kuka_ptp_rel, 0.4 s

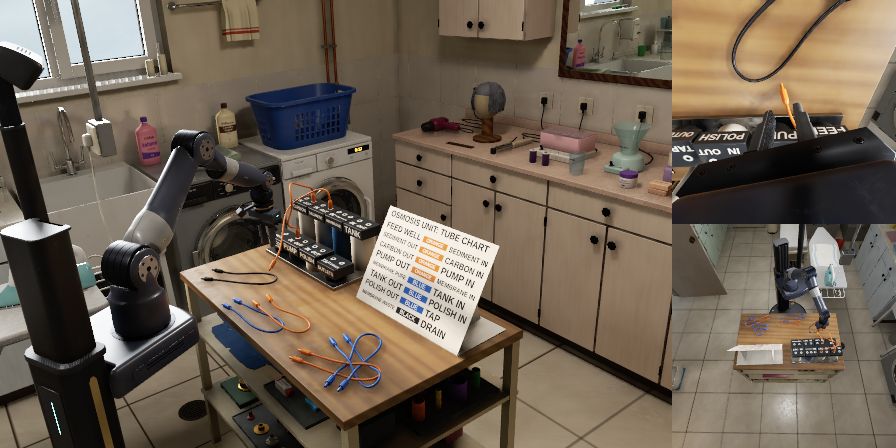R joints -3 57 61 1 59 8, 647 32 107, 6 1 -100, 10 99 2, 28. Torso joints 531. Base. Camera -859 -1200 935, 78 50 -37, 51 -86 -6

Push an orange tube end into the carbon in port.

PTP_REL {A1 -0.15, A2 4.34, A3 -3.08, A4 -0.58, A5 0.61, A6 0.00}
